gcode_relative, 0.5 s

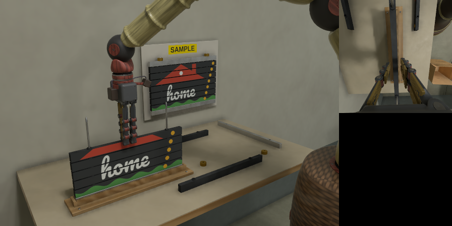R 689 186 193, 1 0 -100, -94 33 -1, 33. Base. Camera 20 820 538, 59 -76 -29, -80 -61 -2

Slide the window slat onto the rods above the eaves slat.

G91 G1 X14.1 Y-57.9 Z32.2
